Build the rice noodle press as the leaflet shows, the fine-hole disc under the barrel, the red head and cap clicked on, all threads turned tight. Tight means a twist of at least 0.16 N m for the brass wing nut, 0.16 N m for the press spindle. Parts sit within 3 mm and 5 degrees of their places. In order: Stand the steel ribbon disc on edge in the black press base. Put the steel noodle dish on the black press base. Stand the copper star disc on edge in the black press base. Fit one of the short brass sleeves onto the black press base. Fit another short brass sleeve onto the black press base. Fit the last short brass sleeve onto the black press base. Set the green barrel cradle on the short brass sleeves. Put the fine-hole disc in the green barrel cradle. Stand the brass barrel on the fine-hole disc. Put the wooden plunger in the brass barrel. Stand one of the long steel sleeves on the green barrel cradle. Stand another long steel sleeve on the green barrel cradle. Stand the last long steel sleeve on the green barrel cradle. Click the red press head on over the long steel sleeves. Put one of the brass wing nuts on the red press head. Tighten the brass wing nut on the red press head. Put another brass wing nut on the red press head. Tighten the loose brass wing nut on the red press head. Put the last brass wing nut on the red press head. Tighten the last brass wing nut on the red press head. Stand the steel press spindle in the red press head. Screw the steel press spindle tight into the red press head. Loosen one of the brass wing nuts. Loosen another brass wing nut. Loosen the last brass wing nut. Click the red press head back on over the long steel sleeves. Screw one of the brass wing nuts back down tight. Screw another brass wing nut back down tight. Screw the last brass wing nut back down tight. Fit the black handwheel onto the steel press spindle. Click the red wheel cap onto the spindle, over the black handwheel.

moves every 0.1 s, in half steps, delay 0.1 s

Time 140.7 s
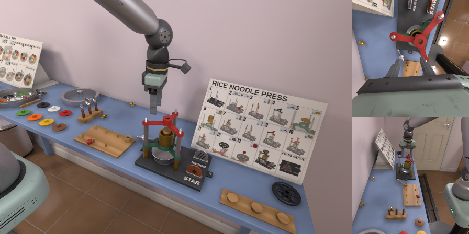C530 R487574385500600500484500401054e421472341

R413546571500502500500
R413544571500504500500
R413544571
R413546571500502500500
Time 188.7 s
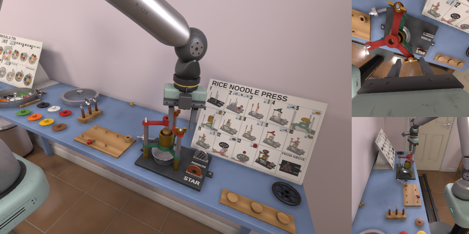C530 R511573360500600500600500500050e432476335

R491474515502500501500
R479490534504500500500
R463500564507500500500
R451500589512498500500
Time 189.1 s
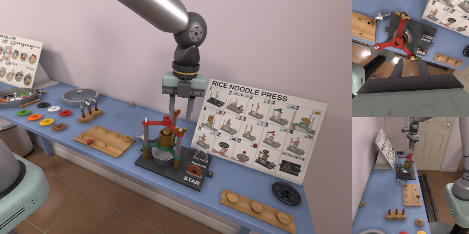C530 R509567363500600502600500500038e429474335

R442500603513498501500
R441500605513498501500
R438502605513498501500
R438506605513500501500
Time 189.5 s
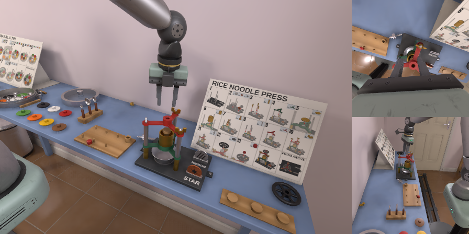C530 R497567385500599511600500501038e424473338

R438514605513500501500
R441524602513498501500
R443536599513498501500
R444544597513498501500e515512530
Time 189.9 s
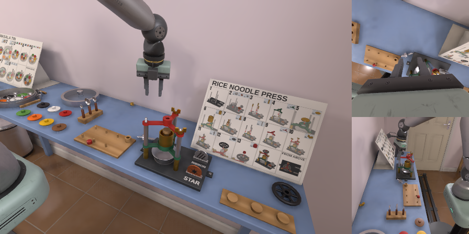C530 R484570408499598520600500502038e422473343

R446550596512498500500e519516535
R448552593512500500500
R446554593513500501500
R446552593513498501500
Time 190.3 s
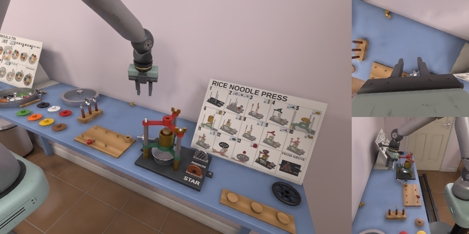C530 R472581429499596529600501503038e426477351

R448552593513498498500
R447554594513500498500
R446554593512500500500
R448554593512498500500
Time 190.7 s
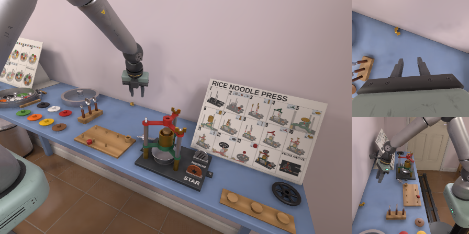C530 R460593450499593537600500503038e429483364

R449554588512498500500
R453552581512500500500
R470550557510500499500
R488544528
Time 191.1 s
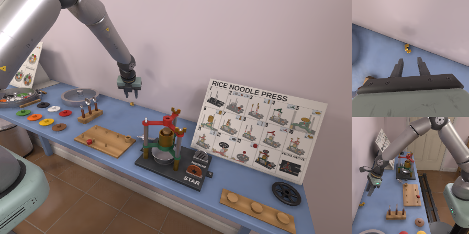C530 R448605469498589545600500504038e429493378

R498526508
R499510502
hold
hold
